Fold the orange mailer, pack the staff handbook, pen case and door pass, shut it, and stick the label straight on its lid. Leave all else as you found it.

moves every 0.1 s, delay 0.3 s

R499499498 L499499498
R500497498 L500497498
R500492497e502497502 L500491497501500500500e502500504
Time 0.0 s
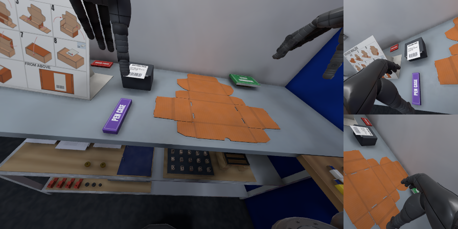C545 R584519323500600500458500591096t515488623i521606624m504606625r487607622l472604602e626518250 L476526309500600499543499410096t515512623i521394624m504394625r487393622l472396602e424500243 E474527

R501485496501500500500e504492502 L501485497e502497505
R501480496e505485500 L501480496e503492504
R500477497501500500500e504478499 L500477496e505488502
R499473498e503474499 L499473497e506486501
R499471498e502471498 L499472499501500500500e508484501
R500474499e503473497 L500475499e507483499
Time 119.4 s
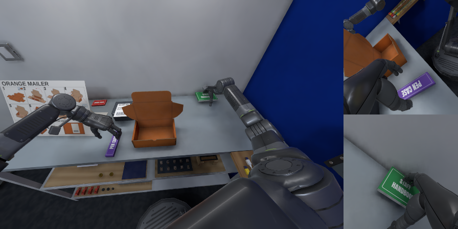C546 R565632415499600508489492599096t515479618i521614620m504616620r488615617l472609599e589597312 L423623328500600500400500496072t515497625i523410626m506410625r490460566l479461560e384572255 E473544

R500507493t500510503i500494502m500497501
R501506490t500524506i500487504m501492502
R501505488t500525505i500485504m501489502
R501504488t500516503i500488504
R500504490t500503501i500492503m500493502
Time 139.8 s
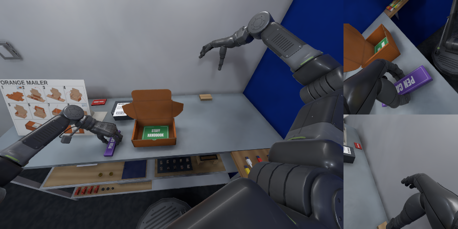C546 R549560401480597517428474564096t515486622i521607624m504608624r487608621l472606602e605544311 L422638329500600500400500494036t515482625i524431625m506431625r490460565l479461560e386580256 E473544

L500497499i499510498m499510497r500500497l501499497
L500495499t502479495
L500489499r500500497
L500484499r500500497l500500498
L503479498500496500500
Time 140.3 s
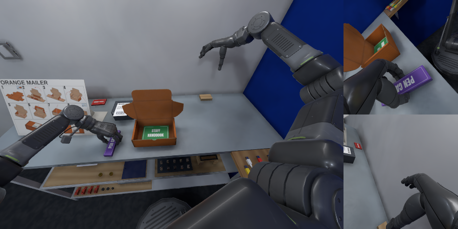C546 R549560401480597517427474564096t515486622i521607624m504608624r487608621l472606602e605544311 L423637328500600500400500494034t515481624i524432625m506431625r490460561l479460555e386579255 E473544

L508478497501488500500r500499497l500500498e488488490
L513478497501483499500
L517479498501481499500
L519481499501481499500i498511497r499499499l500499499
L521482500501481499500
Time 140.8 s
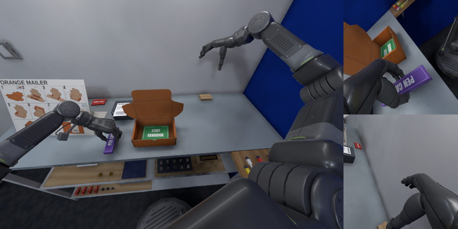C546 R549560401480597517427474564096t515486622i521607624m504608624r487608621l472606602e605544311 L426628328500600501402500480034t515480624i524431625m506431625r490459557l479460553e382575252 E473544

L521483501501481499500
L522484502501481498500r500498499l500499499
L522485502501481498500
L523486502501480499500
L524487502501481499500e501485506
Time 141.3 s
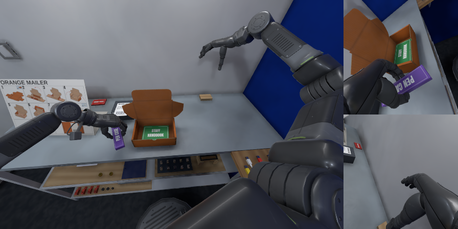C546 R549560401480597517427474564096t515486622i521607624m504608624r487608621l472606602e605544311 L436619329501600502414502449034t515480624i523431625m506431625r490458556l478459552e379571249 E473544

L523487502502481499500
L523488503501481499500
L524488503501481498500
L524489503501481498500
L525490503501480499500
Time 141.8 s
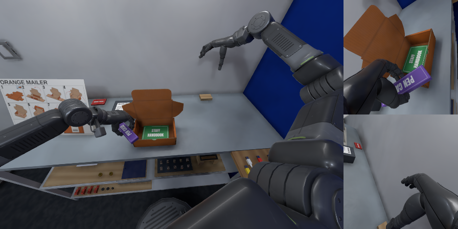C546 R549560401480597517427474564096t515486622i521607624m504608624r487608621l472606602e605544311 L448613331501600505436504423034t515480624i523431625m506431625r490457556l478458551e380564252 E473544

L524491504501480499500
L525491505501481499500
L525492505501481499500e523496524
L525494505501481499500e526496525
L524496506501481499500e529499525
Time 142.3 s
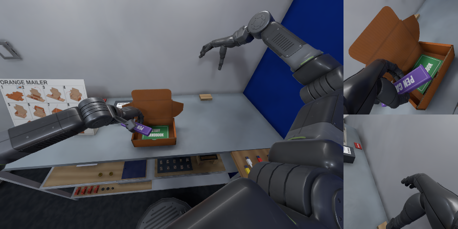C546 R549560401480597517427474564096t515486622i521607624m504608624r487608621l472606602e605544311 L461608334501600507466506406034t515480624i523431625m506431625r490457556l478458551e387563261 E473544

L524499506501481499500e531502524
L523506507501482499500e532505522
L520518508501486499500e529510518
L513520507501491499500e522513512
L505510504
